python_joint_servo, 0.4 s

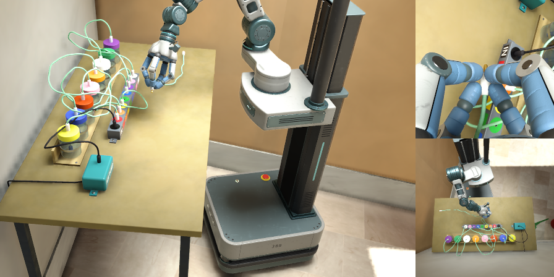R joints 83 -82 19 113 -34 19 52, 523 6 165, 37 52 -77, 83 -56 1, 16, tips 0 -16 155, 13 0 154, 0 19 156, -18 0 156. Torso joints 578. Base. Camera 734 1453 1049, -23 -76 -61, -97 24 6
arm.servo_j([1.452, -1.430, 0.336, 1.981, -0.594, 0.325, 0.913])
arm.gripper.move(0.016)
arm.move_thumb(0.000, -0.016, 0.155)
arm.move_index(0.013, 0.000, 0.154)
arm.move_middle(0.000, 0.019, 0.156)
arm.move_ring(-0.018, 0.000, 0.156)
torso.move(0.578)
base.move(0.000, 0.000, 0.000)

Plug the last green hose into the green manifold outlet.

arm.servo_j([1.444, -1.474, 0.265, 1.968, -0.414, 0.377, 0.643])
arm.gripper.move(0.001)
arm.move_index(0.013, 0.000, 0.153)
arm.move_middle(0.000, 0.013, 0.153)
arm.move_ring(-0.013, 0.000, 0.153)
